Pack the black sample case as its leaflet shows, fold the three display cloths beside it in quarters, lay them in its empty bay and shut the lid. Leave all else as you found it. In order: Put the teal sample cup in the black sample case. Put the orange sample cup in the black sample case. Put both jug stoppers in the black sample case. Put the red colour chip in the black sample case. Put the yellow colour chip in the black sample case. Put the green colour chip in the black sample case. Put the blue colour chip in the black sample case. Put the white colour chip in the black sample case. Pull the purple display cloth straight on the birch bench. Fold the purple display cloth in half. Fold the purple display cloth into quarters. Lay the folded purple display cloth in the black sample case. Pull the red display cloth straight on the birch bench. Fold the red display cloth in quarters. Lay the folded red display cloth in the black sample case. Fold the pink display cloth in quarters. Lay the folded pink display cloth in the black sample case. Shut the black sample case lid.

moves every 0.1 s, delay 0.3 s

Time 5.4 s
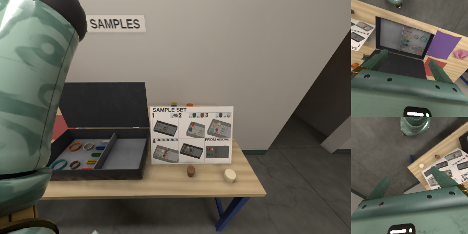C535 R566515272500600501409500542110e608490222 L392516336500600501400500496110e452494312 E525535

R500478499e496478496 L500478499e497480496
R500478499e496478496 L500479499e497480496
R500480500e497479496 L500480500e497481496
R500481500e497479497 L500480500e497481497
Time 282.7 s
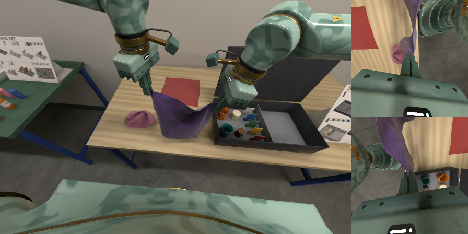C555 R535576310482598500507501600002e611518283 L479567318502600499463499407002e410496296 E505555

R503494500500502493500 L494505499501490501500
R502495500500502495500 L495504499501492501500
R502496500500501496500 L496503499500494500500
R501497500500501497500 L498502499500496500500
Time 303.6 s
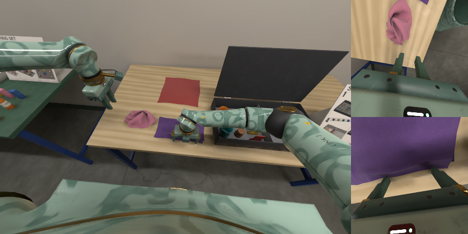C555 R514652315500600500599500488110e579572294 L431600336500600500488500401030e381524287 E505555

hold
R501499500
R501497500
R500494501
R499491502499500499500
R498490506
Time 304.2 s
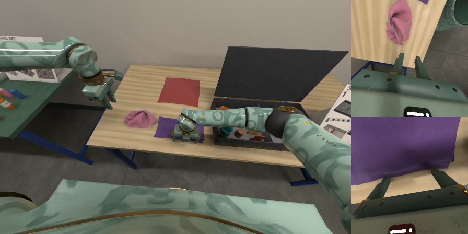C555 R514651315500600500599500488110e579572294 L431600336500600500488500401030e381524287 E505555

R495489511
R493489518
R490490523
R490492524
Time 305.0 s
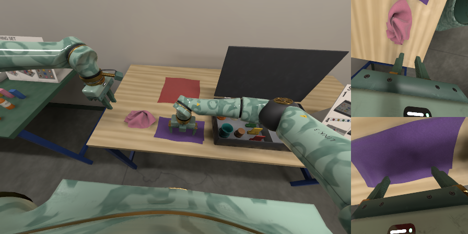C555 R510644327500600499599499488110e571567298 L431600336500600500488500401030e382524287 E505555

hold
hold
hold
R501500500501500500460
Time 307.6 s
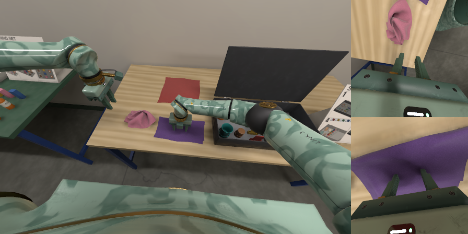C555 R508651333500600501599500486058e565571297 L431600336500600500488500401030e381524287 E505555

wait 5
R501503499500500500490
R501503499500500500490
R501503499500500500490
R500503500500500500490
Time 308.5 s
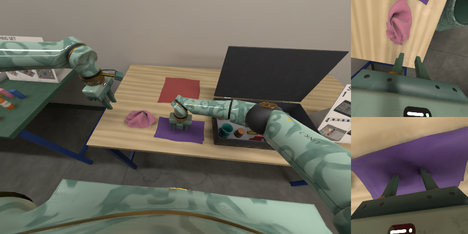C555 R508651333500600501599500486056e565571297 L431600336500600500488500401030e381524287 E505555

R500503500499500500490
R501503499500500499490
R501503499500500500490
R501503499500500500490
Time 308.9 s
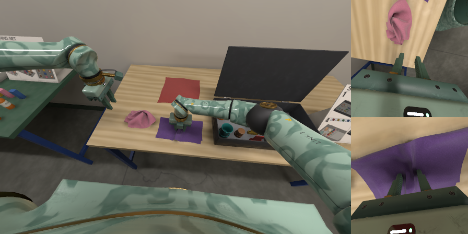C555 R508652333500600501599501486038e565571297 L431600336500600500488500401030e381524287 E505555

R501503499500500500490
R501503499500500500490
R501503499500500500490
R501503499500500499495
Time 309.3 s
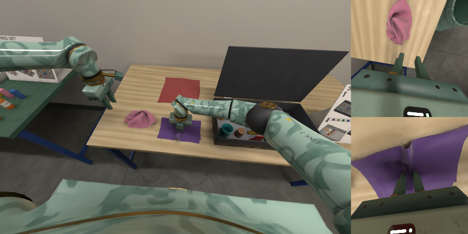C555 R508651333500600501599501486019e565571297 L431600336500600500488500401030e381524287 E505555

R501503499500500499495
hold
hold
hold
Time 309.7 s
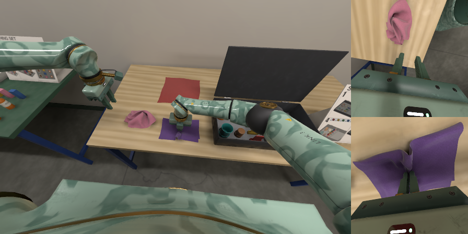C555 R508651333500600501599500486004e565571297 L431600336500600500488500401030e381524287 E505555

R501503499499500500490
hold
hold
hold
hold
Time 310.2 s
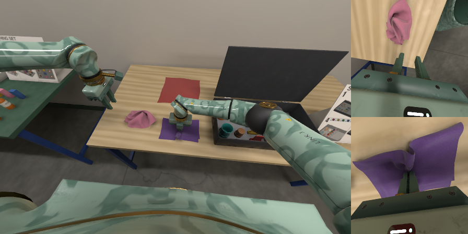C555 R508651333500600501599500486004e565571297 L431600336500600500488500401030e381524287 E505555

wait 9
R501502499
R501500499
R501495499
R501490500
R500485500
R500482500
R500479499
R500477499
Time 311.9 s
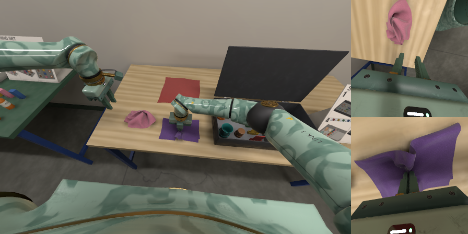C555 R508649333500600500599500486004e566569298 L431600336500600500488500401030e381524287 E505555

R500476499
R501475500499501500500
R501474500
R501473500
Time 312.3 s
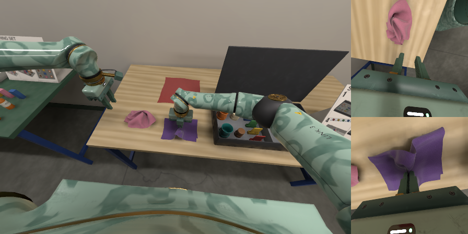C555 R508639333500600501599500486004e569563300 L431600336500600500488500401030e381524287 E505555

R501472500
R501472500500499500500
R502472500500498500500
R504472500499497500500
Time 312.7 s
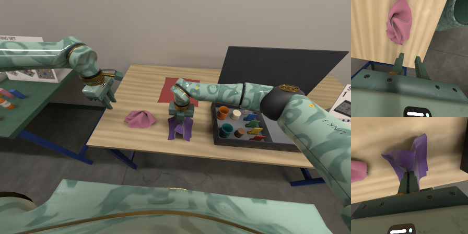C555 R508628333500600500599500485004e572556301 L431600336500600500488500401030e381524287 E505555

R505472500499495500500
R507473500500493500500
R509473500500491499500
R510473500500491499500
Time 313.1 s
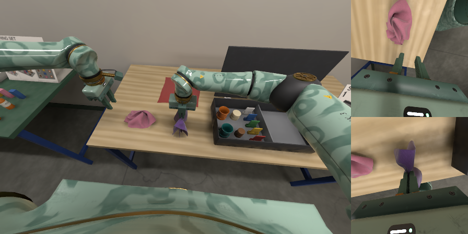C555 R509616333500600500599500489004e574549303 L431600336500600500488500401030e381524287 E505555

R509475500500491500500
R509478500499491500500
R508482500499492500500
R506486500500494500500
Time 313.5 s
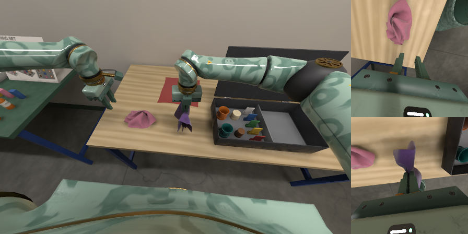C555 R513604333500600501600500502004e579541302 L431600336500600500488500401030e381524287 E505555

R504490500500496500500
R502493500500498500500
R501496500500499500500
hold
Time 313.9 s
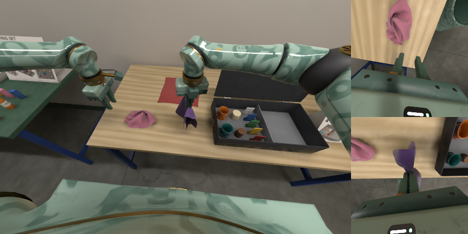C555 R516597333500600500599500513004e581536302 L431600336500600500488500401030e381524287 E505555

hold
hold
hold
hold
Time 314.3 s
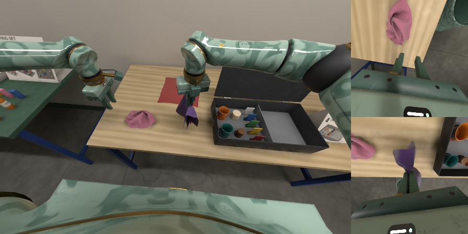C555 R517596333500600500599500514004e581536302 L431600336500600500488500401030e381524287 E505555

hold
hold
hold
hold
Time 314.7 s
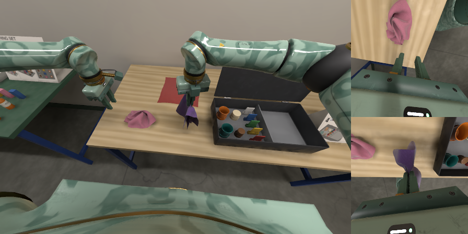C555 R517596333500600500599500514004e581536302 L431600336500600500488500401030e381524287 E505555

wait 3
R503499500500498500500
R507497500500497500500
R513495500500495500500
R519493501500493500500
R526491502500490500500
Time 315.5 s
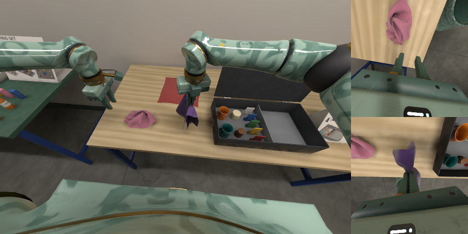C555 R518595333500600500599500516004e582535301 L431600336500600500488500401030e381524287 E505555

R532490502500487500500
R537489502500486499500
R540489503500485499500
R542490502500485499500
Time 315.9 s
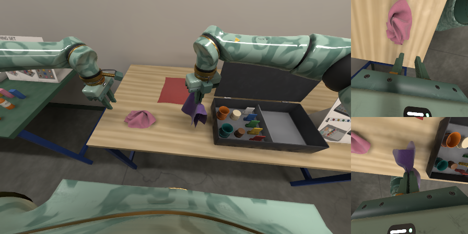C555 R528592334499600500595500530004e591532298 L431600336500600500488500401030e381524287 E505555

R544492502500485499500
R545495502500485499500
R545497502501486499500
R545498501502486499500
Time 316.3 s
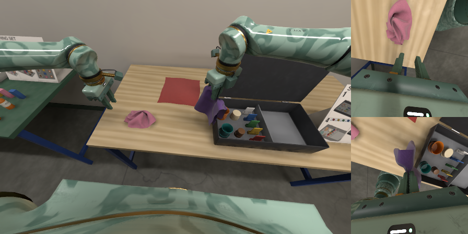C555 R546588335500600501586499551004e604528291 L431600336500600500488500401030e381524287 E505555

R546499501502486499500
R546500501501486498500
R546500501501487498500
R546499501501487499500
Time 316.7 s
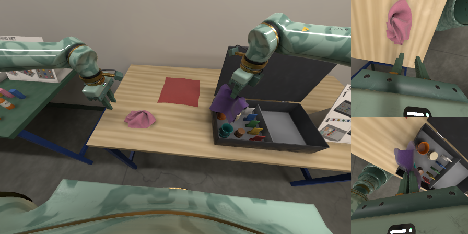C555 R566587336501600504573497568004e615526282 L431600336500600500488500401030e381524287 E505555

R546499501501486499500
R547499501502486499500
R546499501502486499500
R545499501502487498500
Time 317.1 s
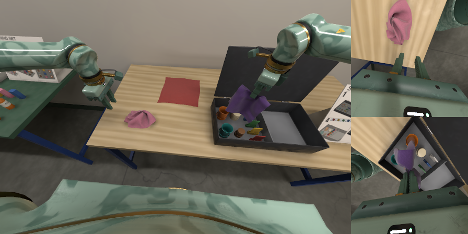C555 R586587337501600506558495581004e623526272 L431600336500600500488500401030e381524287 E505555

R545500501502487498500
R543500502501488499500
R540501502501489499500
R537502503502491498500
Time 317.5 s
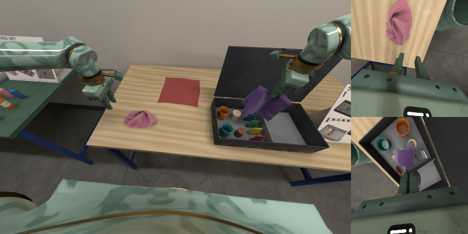C555 R606587337501600509540491591004e629527264 L431600336500600500488500401030e381524287 E505555

R534502504502492498500
R532502505502494499500
R530503506502495499500
R528503506502495499500
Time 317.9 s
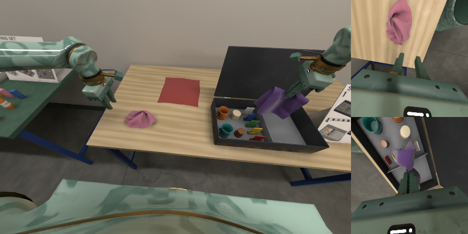C555 R622588339502599511527489596004e631528261 L431600336500600500488500401030e381524287 E505555

R527504505502496498500
R528503505503496498500
R528503506503496499500
R526505506502496499500
